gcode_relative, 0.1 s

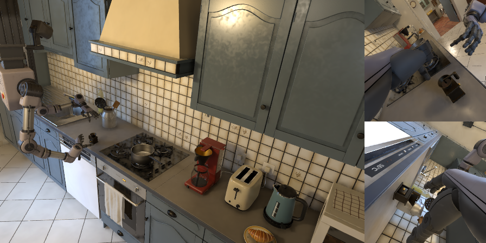R 384 -145 991, 94 29 -18, -29 96 0, 96, tips 15 -12 123, 26 105 124, 5 106 125, -16 107 121, -39 100 104. L 492 65 1080, 5 -29 -96, -16 94 -29, 5, tips 55 -91 67, 22 -67 125, 5 -153 102, -20 -144 98, -44 -122 85. Base. Camera -280 -1896 2036, 64 65 -41, 74 -67 9

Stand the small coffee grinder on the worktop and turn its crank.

T1 G91 G1 X0.0 Y0.0 Z0.0 A0.0 B0.0 C0.0 S95.5
T2 G91 G1 X0.0 Y0.0 Z0.0 A0.0 B0.0 C0.0 S5.0
